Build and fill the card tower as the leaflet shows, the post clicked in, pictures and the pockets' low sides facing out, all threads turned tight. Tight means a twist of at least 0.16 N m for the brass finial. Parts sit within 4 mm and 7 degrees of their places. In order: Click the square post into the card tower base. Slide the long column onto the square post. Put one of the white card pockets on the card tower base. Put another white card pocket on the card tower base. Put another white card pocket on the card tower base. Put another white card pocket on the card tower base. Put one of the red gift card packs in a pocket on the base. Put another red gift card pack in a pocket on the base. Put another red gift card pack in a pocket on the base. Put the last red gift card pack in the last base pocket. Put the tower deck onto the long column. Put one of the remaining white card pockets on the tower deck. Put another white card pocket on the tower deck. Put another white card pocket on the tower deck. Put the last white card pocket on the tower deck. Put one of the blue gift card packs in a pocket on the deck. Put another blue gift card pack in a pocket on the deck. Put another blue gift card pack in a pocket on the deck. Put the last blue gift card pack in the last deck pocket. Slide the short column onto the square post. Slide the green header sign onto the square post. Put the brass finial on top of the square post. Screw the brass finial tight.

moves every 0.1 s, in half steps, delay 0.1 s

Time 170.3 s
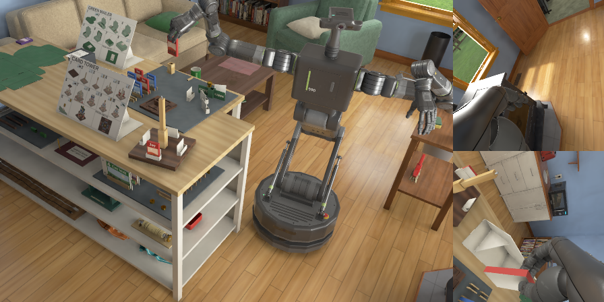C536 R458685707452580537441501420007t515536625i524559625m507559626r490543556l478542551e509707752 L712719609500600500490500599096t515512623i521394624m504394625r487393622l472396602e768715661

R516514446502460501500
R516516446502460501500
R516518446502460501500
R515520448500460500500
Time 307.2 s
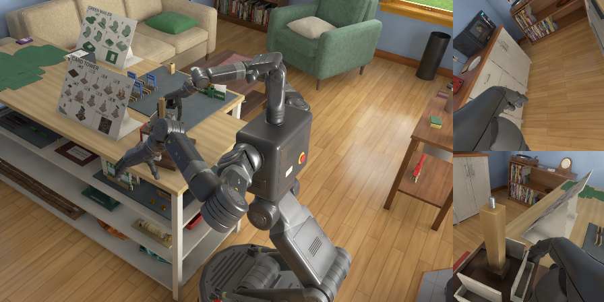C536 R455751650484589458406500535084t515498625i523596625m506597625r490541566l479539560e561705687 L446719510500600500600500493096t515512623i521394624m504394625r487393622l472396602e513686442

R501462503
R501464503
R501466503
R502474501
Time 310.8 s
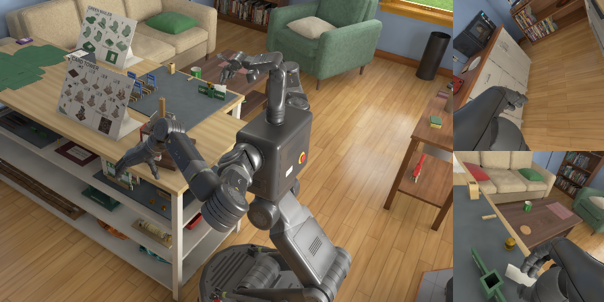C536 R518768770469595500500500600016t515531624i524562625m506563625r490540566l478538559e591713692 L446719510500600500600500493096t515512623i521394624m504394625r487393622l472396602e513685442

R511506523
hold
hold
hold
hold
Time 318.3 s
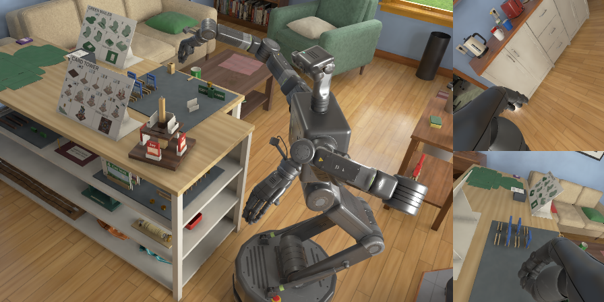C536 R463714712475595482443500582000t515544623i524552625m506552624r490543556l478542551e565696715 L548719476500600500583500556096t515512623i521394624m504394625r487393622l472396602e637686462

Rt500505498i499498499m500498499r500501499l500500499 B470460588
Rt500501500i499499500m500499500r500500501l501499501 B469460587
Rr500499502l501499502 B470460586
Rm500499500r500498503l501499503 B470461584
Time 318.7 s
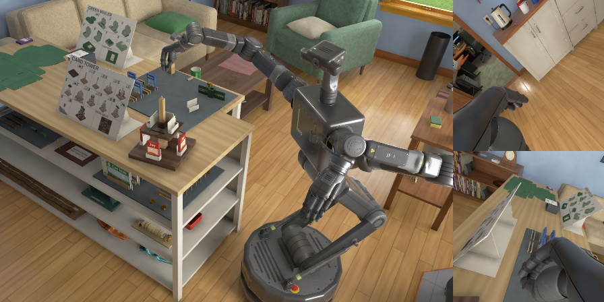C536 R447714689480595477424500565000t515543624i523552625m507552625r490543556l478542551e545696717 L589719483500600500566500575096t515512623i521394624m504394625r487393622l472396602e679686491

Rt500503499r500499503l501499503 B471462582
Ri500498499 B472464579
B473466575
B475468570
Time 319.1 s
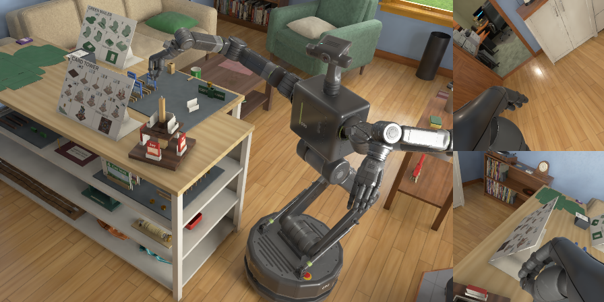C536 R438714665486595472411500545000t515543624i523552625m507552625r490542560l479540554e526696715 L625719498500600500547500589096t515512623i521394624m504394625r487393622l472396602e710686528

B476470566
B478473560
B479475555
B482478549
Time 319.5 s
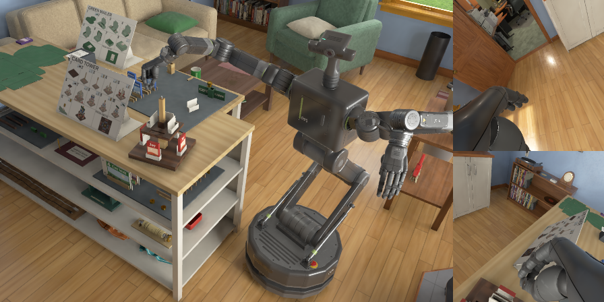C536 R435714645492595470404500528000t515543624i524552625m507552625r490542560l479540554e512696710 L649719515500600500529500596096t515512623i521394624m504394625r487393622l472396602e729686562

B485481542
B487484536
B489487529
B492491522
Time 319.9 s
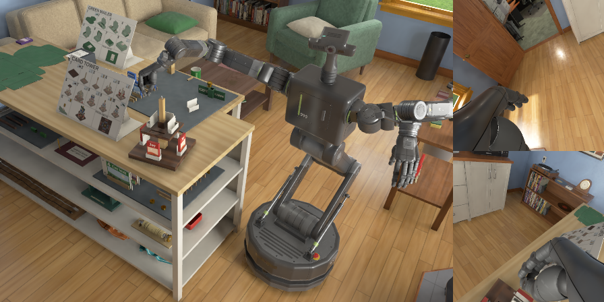C536 R435714632495595470401500516000t515543624i524552625m507552625r490542560l479540554e503696706 L663719528500600500518500598096t515512623i521394624m504394625r487393622l472396602e737686586

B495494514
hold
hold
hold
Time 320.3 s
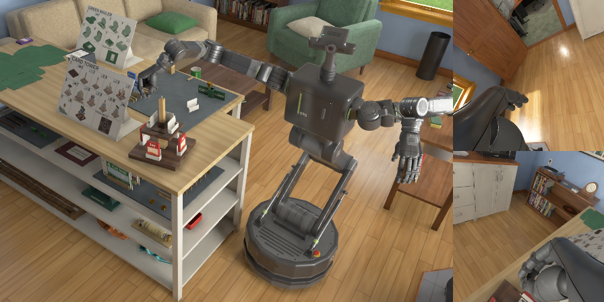C536 R436714628496595469401500513000t515543624i524552625m507552625r490542560l479540554e500696704 L667719533500600500514500599096t515512623i521394624m504394625r487393622l472396602e739686595

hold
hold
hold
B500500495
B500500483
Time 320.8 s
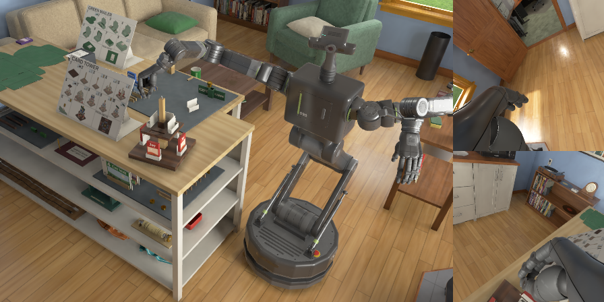C536 R436714628496595469401500513000t515543624i524552625m507552625r490542560l479540554e501696704 L667719532500600500514500599096t515512623i521394624m504394625r487393622l472396602e739686594

B500501468
B500502455
B500502444
B500502434
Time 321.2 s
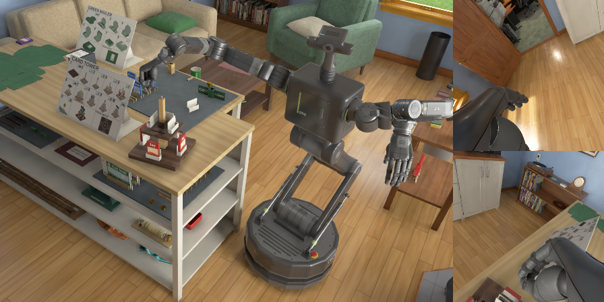C536 R434714647493595470403500523000t515543624i524552625m507552625r490542560l479540554e505696713 L655719529500600500524500597096t515512623i521394624m504394625r487393622l472396602e734686585

B500502427
B500502423
B500502422
B500502424
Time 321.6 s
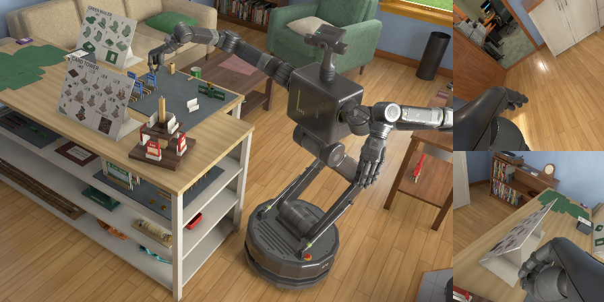C536 R438714687487595472410500543000t515543624i524552625m507552625r490542560l479540554e521696736 L629719525500600500544500590096t515512623i521394624m504394625r487393622l472396602e719686564

B500502430
B500502436
B499502447
B499501459
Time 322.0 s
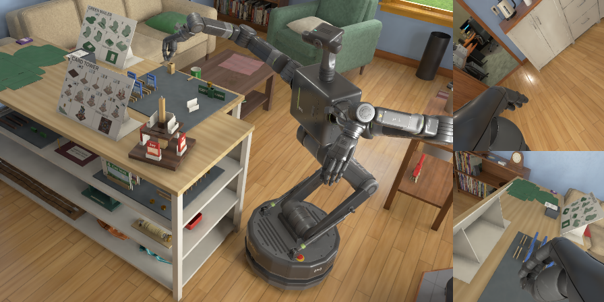C536 R449714723482595475420500560000t515543624i524552625m507552625r490542560l479540554e541696756 L604719526500600500561500579096t515512623i521394624m504394625r487393622l472396602e699685546

B500500472
B500500486
hold
hold
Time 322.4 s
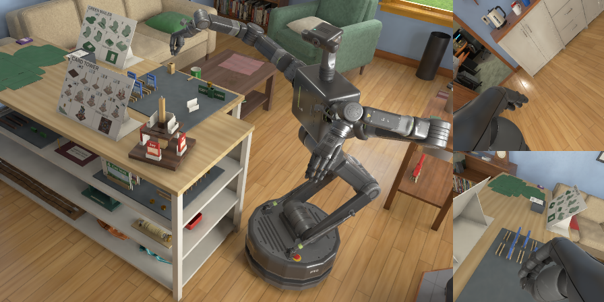C536 R455714735480595476424500565000t515543624i524552625m507552625r490542560l479540554e551696763 L596719528500600500566500575096t515512623i521394624m504394625r487393622l472396602e690685540

hold
hold
hold
R501506498501494498500r500500501l500500501
R503510499503488499500t500498500i500503500m500503500r500500502l500500502
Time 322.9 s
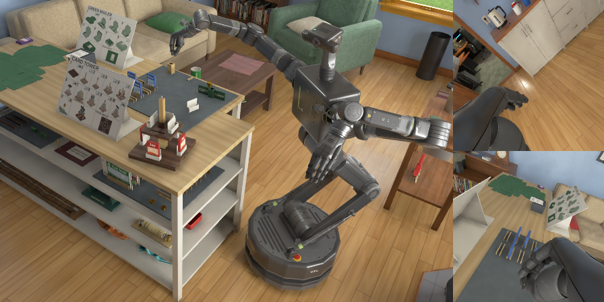C536 R455714735480595477424500565000t515543624i524552625m507552625r490542560l479540554e551696763 L596719528500600500566500575096t515512623i521394624m504394625r487393622l472396602e690686540

R504514500503478497500t500491500i501508500m500508500r500498503l500499504
R507518499506472496500t500489500i501510500m500510500r500499504l500499504
R509522500509466495500i500508500r500499503
R510526498509462495500r500500502
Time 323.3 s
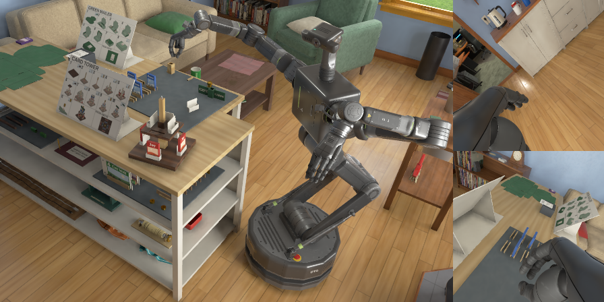C536 R456717735486596477415500552011t515534624i525560625m507561625r490540564l478539559e552697764 L596719528500600500566500575096t515512623i521394624m504394625r487393622l472396602e690686540

R510526498509460495500r500500502l501500501
R510526498509462495500r500500501
R510524498510462498500
R510526498510460498500
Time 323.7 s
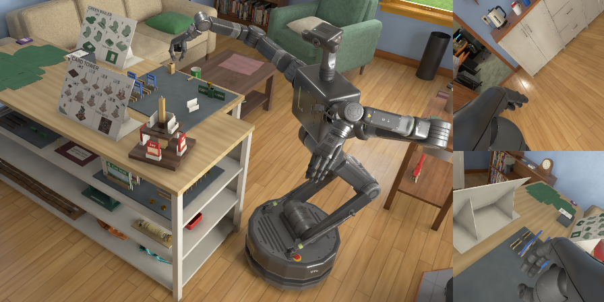C536 R458721735494598480405500531016t515532624i524563625m507563625r490540566l479539560e553700766 L596719528500600500566500575096t515512623i521394624m504394625r487393622l472396602e690686540

R510526498510460498500
R511526496510462498500
R511526496509462500500
R511524496511460501500
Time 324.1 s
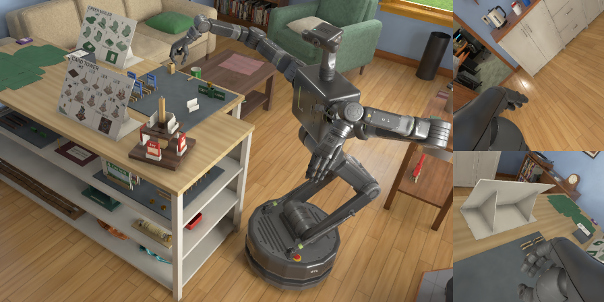C536 R461726734500599487400500501016t515532624i524563625m507563625r490540566l479539560e555702767 L596719528500600500566500575096t515512623i521394624m504394625r487393622l472396602e690686540

R510526498510460502500
R511526496510460502500e505504504
R512526497510462502500e506504505
R512524497510462502500e507500503
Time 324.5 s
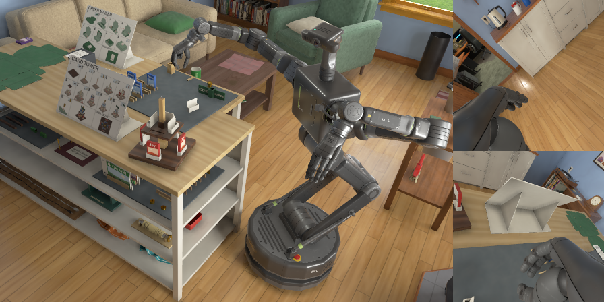C536 R463731734501600494403500474016t515532624i524563625m507563625r490540566l479539560e556704769 L596719528500600500566500575096t515512623i521394624m504394625r487393622l472396602e690685540

R512526497509460504500
R511524496509460504500
R512526497509460504500
R512526497508462506500
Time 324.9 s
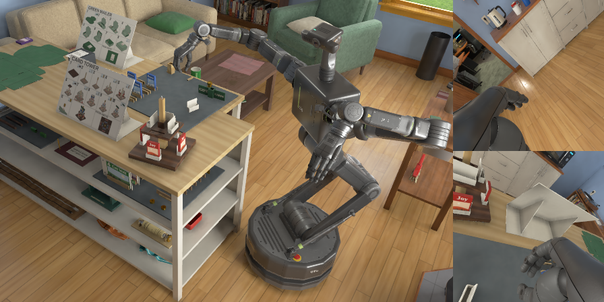C536 R465735734499600501414500449016t515532624i524563625m507563625r490540566l479539560e557705770 L596719528500600500566500575096t515512623i521394624m504394625r487393622l472396602e690686540

R512526497508462506500
R512526497506460505500
R512526497506460507500
R513528500506462507500
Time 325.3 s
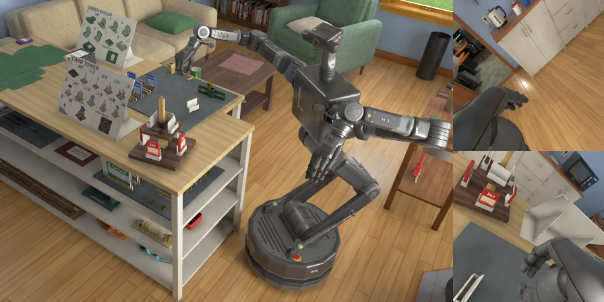C536 R468740733494600505431500428016t515532624i524563625m507563625r490540566l479539560e558707770 L596719528500600500566500575096t515512623i521394624m504394625r487393622l472396602e690686540

R513526500507462508500
R513526500507460508500
R512526497505460509500
R514526498503460508500
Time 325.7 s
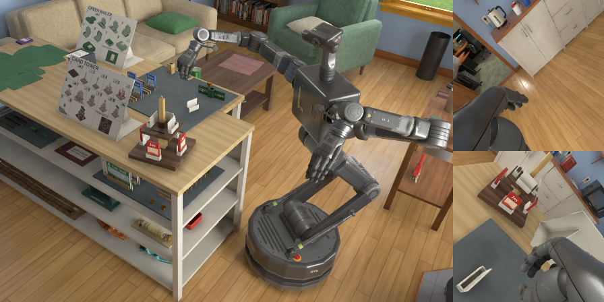C536 R470745733487599507452500412016t515532624i524563625m507563625r490540566l479539560e559709771 L596719528500600500566500575096t515512623i521394624m504394625r487393622l472396602e690686540

R514526498502462510500
R513526500502462510500
R513526500502462510500
R512526499502460510500
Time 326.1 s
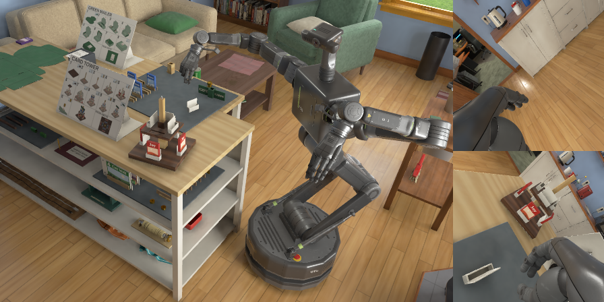C536 R473750733479598504477499403016t515532624i524563625m507563625r490540566l479539560e559710771 L596719528500600500566500575096t515512623i521394624m504394625r487393622l472396602e690686540

R513526500502460510500
R513526500502460510500
R513526500499460511500
R511528501498462510500
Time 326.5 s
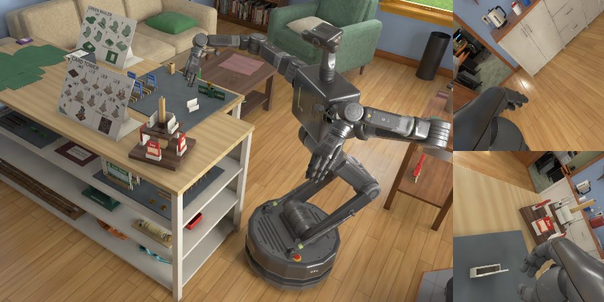C536 R475754733471596499505500400016t515532624i524563625m507563625r490540566l479539560e559712771 L596719528500600500566500575096t515512623i521394624m504394625r487393622l472396602e690686540

R511528501498462510500e493498497
R513526501498460510500
R513524501498460510500
R513528500498460508500
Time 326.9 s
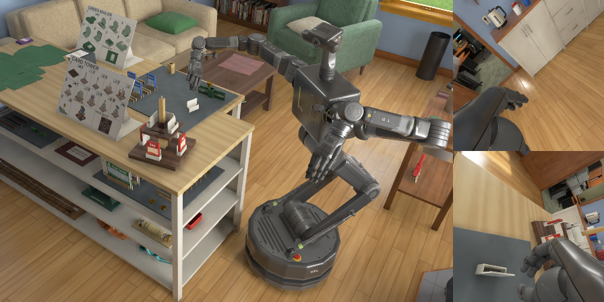C536 R478759733466593488531499405016t515532624i524563625m507563625r490540566l479539560e558712771 L596719528500600500566500575096t515512623i521394624m504394625r487393622l472396602e690685540

R511528501496460509500
R511526501496462509500
R511524501494466508500
R509522500495468506500
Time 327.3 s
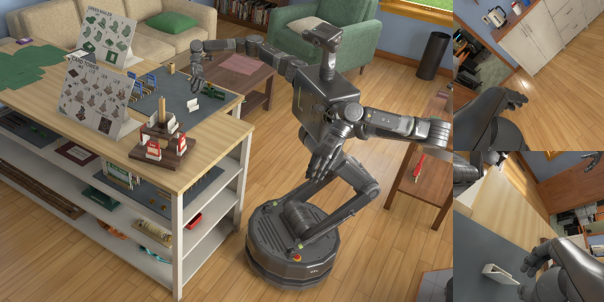C536 R480764732465591477555500416016t515532624i524563625m507563625r490540566l479539560e555713769 L596719528500600500566500575096t515512623i521394624m504394625r487393622l472396602e690685540

R506518501496476505500
R504512502498484504500
R502506501500492500500
R500504500500496500500
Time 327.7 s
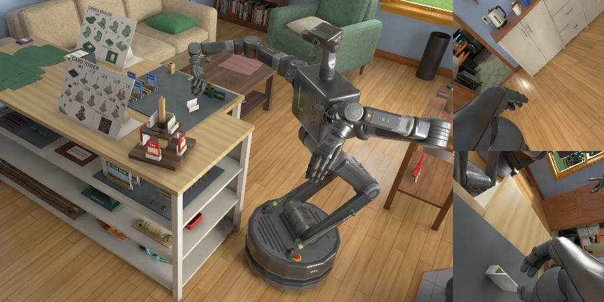C536 R481767732466589469567500426016t515532624i524563625m507563625r490540566l479539560e553714767 L596719528500600500566500575096t515512623i521394624m504394625r487393622l472396602e690685540

hold
hold
hold
R498512499
R498526499
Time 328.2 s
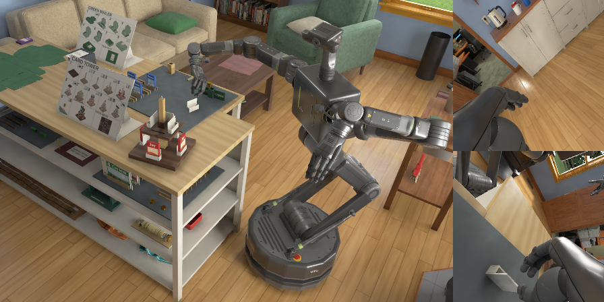C536 R481767732467589469568500426016t515532624i524563625m507563625r490540566l479539560e553714767 L596719528500600500566500575096t515512623i521394624m504394625r487393622l472396602e690685540

R499540497
R500546500
R500540500
R500532500e491500496
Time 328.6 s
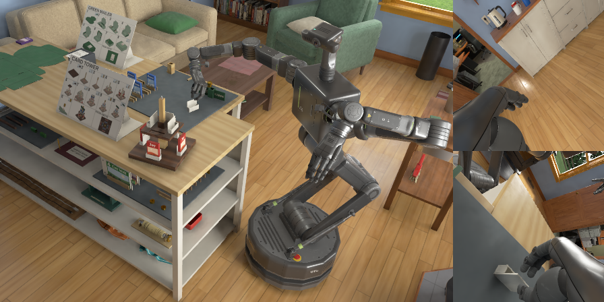C536 R481774732467589469568500426016t515532624i524563625m507563625r490540566l479539560e552716766 L596719528500600500566500575096t515512623i521394624m504394625r487393622l472396602e690685540

R499518497
hold
hold
Rt500501500i500499500m500497500
R500502500t500503500i500496500m500495500
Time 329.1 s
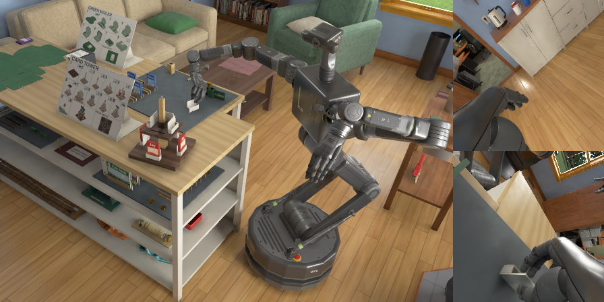C536 R481777732467589469568500426016t515532624i524563625m507563625r490540566l479539560e551716766 L596719528500600500566500575096t515512623i521394624m504394625r487393622l472396602e690686540

hold
Rt500503500i500496500m500495500
Rt500503500i500496500m500495500
Ri500496500m500495500
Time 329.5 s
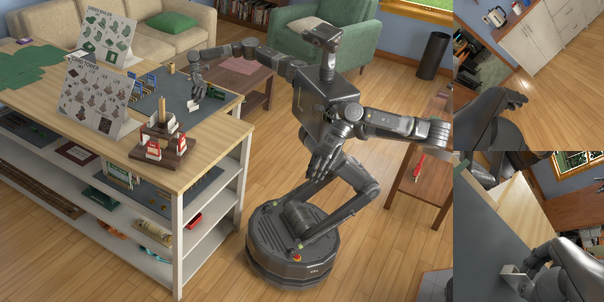C536 R481777732467589469568500426008t515535624i524559625m507557625r490540566l479539560e551716766 L596719528500600500566500575096t515512623i521394624m504394625r487393622l472396602e690686540

Rt500503500i500496500m500495500
Ri500496500
Rt500498500i500496500m500499499
Rt500502500i499500500m499498499
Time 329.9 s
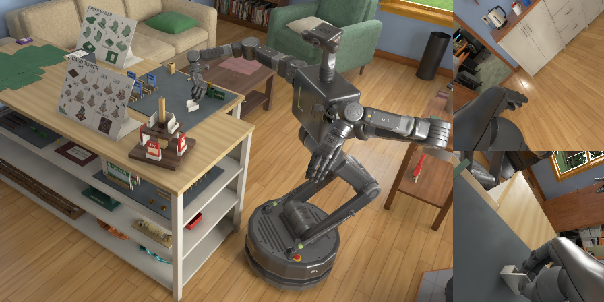C536 R481777732467589469568500426001t515537624i524554625m507552626r490540566l479539560e551716766 L596719528500600500566500575096t515512623i521394624m504394625r487393622l472396602e690686540

Rt500507498i499499499m499497498r500500498l500500498
Rt501512496i499498498m499495497r500500497l500500497
Ri499496498r500500497l501500497
Rt501509497i499495498m500494498r500500497l501501497
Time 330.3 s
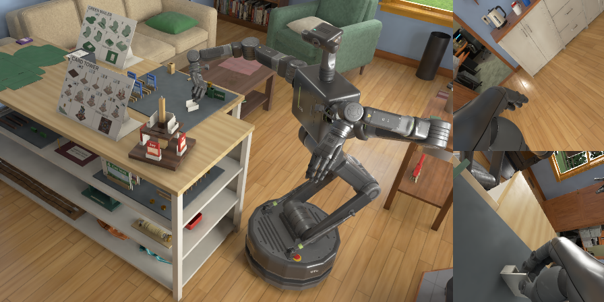C536 R481777732467589469568500426000t515538624i523554625m506551625r490540564l479539558e551716766 L596719528500600500566500575096t515512623i521394624m504394625r487393622l472396602e690686540

Rr500500497
Rr500500497l500500498
Rr500500497l500500498
hold
Rr500501497l500501498
hold
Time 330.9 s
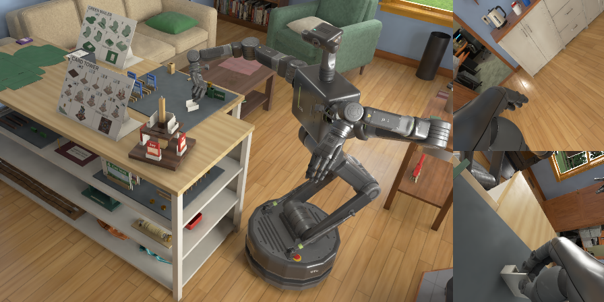C536 R481777732467589469568500426000t516538624i524553625m507551625r490540558l479540553e551716766 L596719528500600500566500575096t515512623i521394624m504394625r487393622l472396602e690686540

R500494500
R500476500m499495497r500501499l500501498
R498448495
R498422490502502501500
R495402482502506501500t500509497r499501499
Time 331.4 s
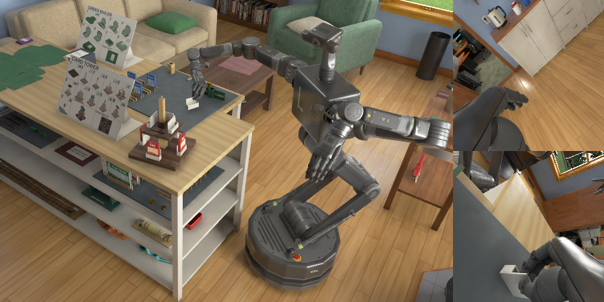C536 R481772732467589469568500426000t516538624i524553625m506551625r490542557l478542551e552715767 L596719528500600500566500575096t515512623i521394624m504394625r487393622l472396602e690686540

R493392472504512502500
R489390457503516503500
R486392443505522504500e504470502
R483402431506528507500
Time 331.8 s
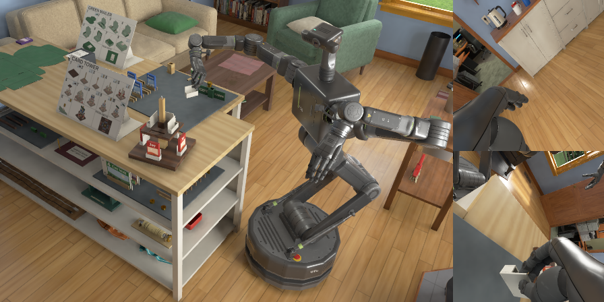C536 R480751727463589473562502422000t515538624i524553625m506551625r490542556l478542551e554711768 L596719528500600500566500575096t515512623i521394624m504394625r487393622l472396602e690686540

R478412417507532508500
R476426408507536508500
R474436402508538506500
R474444398508540506500e468458465
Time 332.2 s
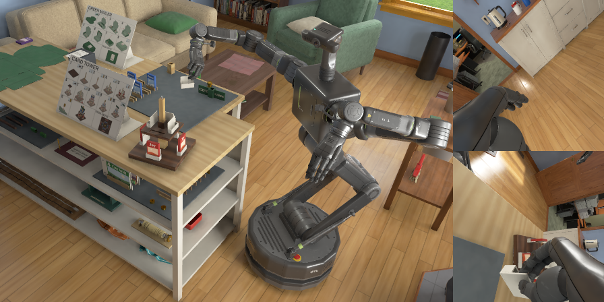C536 R475733712455588486544509411000t515538624i524553625m506551625r490542556l478542551e552705766 L596719528500600500566500575096t515512623i521394624m504394625r487393622l472396602e690685540

R472446393510540507500
R470448392510538507500
R469450389509536504500
R468450388507534503500
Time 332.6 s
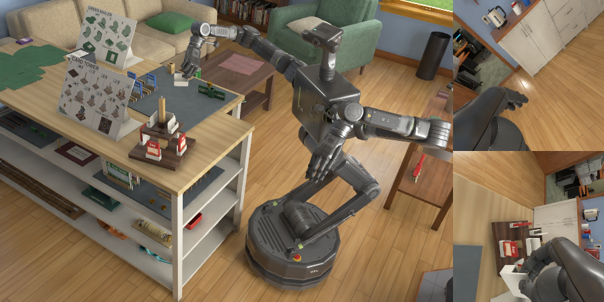C536 R470722692450586505519517403000t515538624i523553625m506551625r490542556l478542551e544697757 L596719528500600500566500575096t515512623i521394624m504394625r487393622l472396602e690686540

R468448388507530503500e454436404
R469448391507526503500e462436397
R469448391507524503500e465442385
R469450391505520503500e471450377
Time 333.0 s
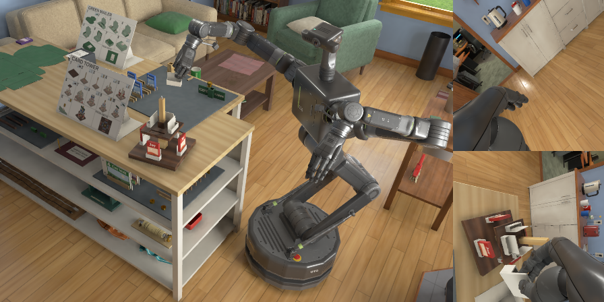C536 R464712674451585519500522402000t515538624i524553625m506551625r490542556l478542551e535685739 L596719528500600500566500575096t515512623i521394624m504394625r487393622l472396602e690685540

R469448391505516503500
R469452391504514502500
R468462388504512502500
R469492391504512502500
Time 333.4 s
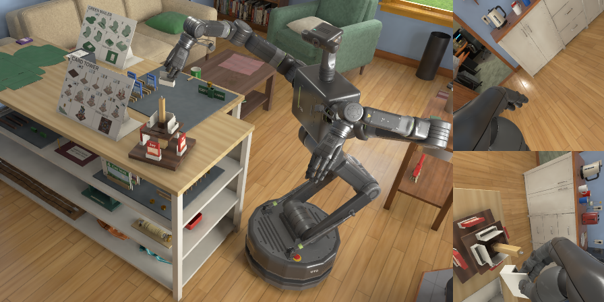C536 R458700650453583530486526404000t515538624i523553625m506551625r490542556l478542551e530676712 L596719528500600500566500575096t515512623i521394624m504394625r487393622l472396602e690686540

R471528396504510502500
R474566413504508502500
R479596435502506501500e493542438
R484614458502506501500t499509497i499497499m499494497r500501500e489542480
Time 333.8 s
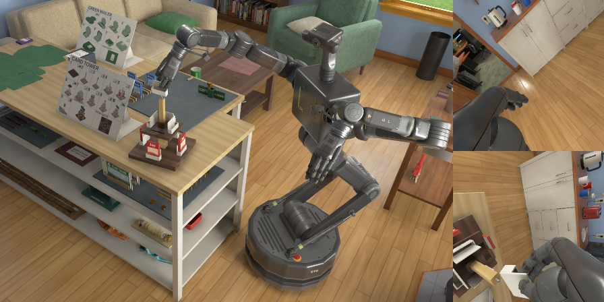C536 R453702631456583535480528406000t515538624i523553625m506551625r490542556l478542551e530679684 L596719528500600500566500575096t515512623i521394624m504394625r487393622l472396602e690686540

R491620476
R496620485
R496612494
R499590497
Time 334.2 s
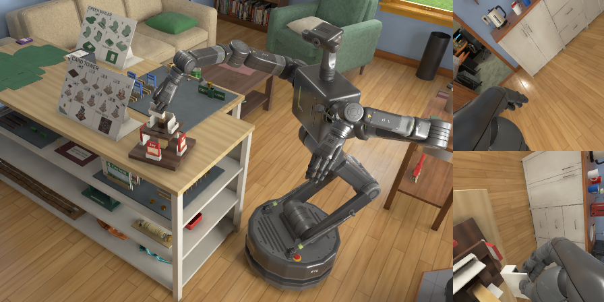C536 R450727622457582537476529407000t515538624i523554625m505551625r490543556l478542551e526688683 L596719528500600500566500575096t515512623i521394624m504394625r487393622l472396602e690685540

R500566500
R502540501e497508507
R499520502
hold
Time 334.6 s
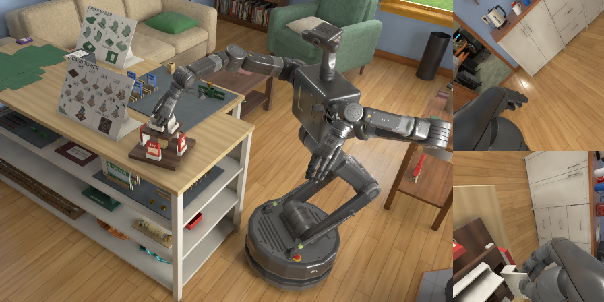C536 R450741622456582537477529407000t515538624i523554625m505551625r490543556l478542551e524694685 L596719528500600500566500575096t515512623i521394624m504394625r487393622l472396602e690685540

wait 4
R501500503
hold
R500500504
hold
hold
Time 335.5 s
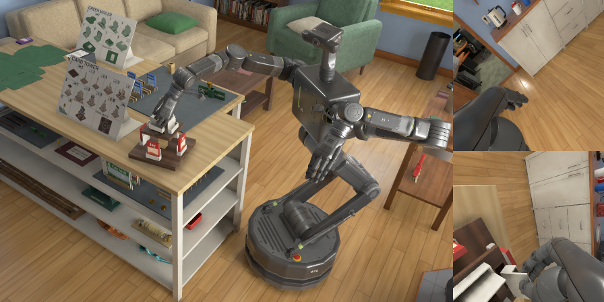C536 R450741622456582537477529407000t515538624i523554625m505551625r490543556l478542551e524694685 L596719528500600500566500575096t515512623i521394624m504394625r487393622l472396602e690685540

hold
R502512501499498502500
R504522502499496502500
R503524503501496503500
R501514503
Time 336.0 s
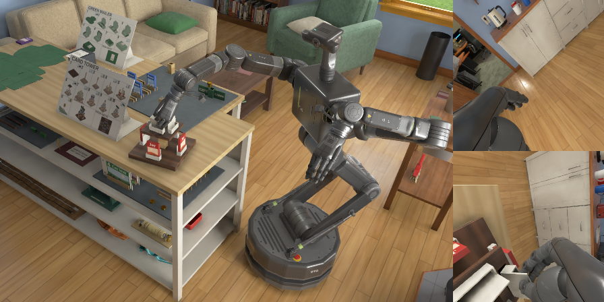C536 R450744622455582536478529407000t515538624i523554625m505551625r490543556l478542551e524694687 L596719528500600500566500575096t515512623i521394624m504394625r487393622l472396602e690685540

R502506496
R503504495
R503502493
R504502495498500499500
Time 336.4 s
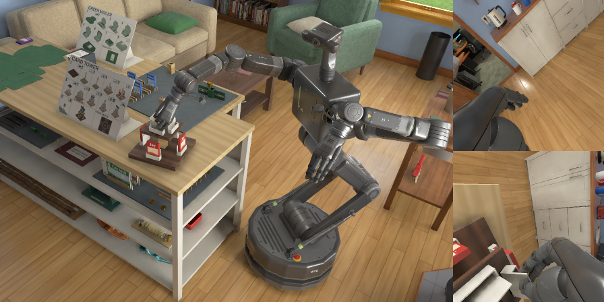C536 R450744621454581536478529407000t515538624i523554625m505551625r490543556l478542551e524695687 L596719528500600500566500575096t515512623i521394624m504394625r487393622l472396602e690685540

R503502503489500499500
R501502512478498501500
R500504520471498502500
R501506522471498502500
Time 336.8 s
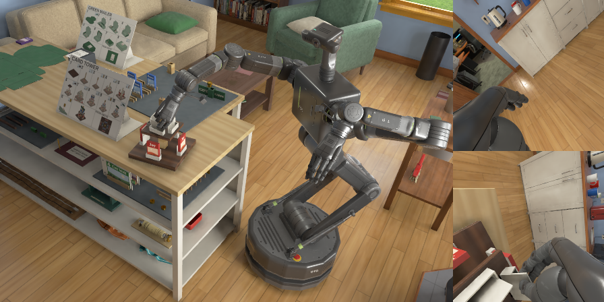C536 R451745621454584528479520404000t515538624i523554625m505551625r490543556l478542551e523695691 L596719528500600500566500575096t515512623i521394624m504394625r487393622l472396602e690685540

R502506521471500500500
R501506518473500501500
R500508513482500501500
hold
